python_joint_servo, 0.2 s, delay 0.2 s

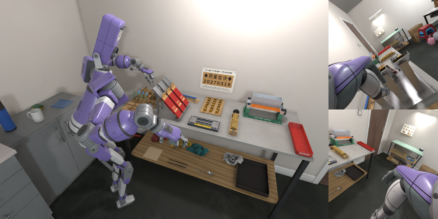R joints 133 136 -79 105 88 -80 13, 176 -617 321, 18 19 -97, 76 -65 1, 88, tips 15 -5 124, 24 98 126, 6 98 125, -10 40 66. L joints 90 72 -70 116 99 -40 -18, 478 169 259, 17 -24 -95, -55 78 -30, 5, tips 15 -32 124, 16 -61 126, 6 -44 74, -10 -40 66. Torso joints 471. Base. Camera -164 -1110 881, 44 72 -54, 85 -52 -1
right.servo_j([2.327, 2.370, -1.382, 1.841, 1.543, -1.401, 0.225])
right.gripper.move(0.088)
right.move_thumb(0.015, -0.005, 0.124)
right.move_index(0.024, 0.098, 0.126)
right.move_middle(0.006, 0.098, 0.125)
right.move_ring(-0.010, 0.040, 0.066)
left.servo_j([1.569, 1.257, -1.226, 2.031, 1.723, -0.692, -0.318])
left.gripper.move(0.005)
left.move_thumb(0.015, -0.032, 0.124)
left.move_index(0.016, -0.061, 0.126)
left.move_middle(0.006, -0.044, 0.074)
left.move_ring(-0.010, -0.040, 0.066)
torso.move(0.471)
base.move(0.000, 0.000, 0.000)

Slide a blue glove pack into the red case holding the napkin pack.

right.servo_j([2.327, 2.369, -1.373, 1.840, 1.547, -1.404, 0.225])
right.move_index(0.024, 0.099, 0.126)
right.move_middle(0.006, 0.099, 0.125)
right.move_ring(-0.010, 0.040, 0.065)
left.servo_j([1.547, 1.281, -1.302, 1.788, 1.894, -0.795, -0.663])
left.move_index(0.015, -0.061, 0.126)
torso.move(0.469)
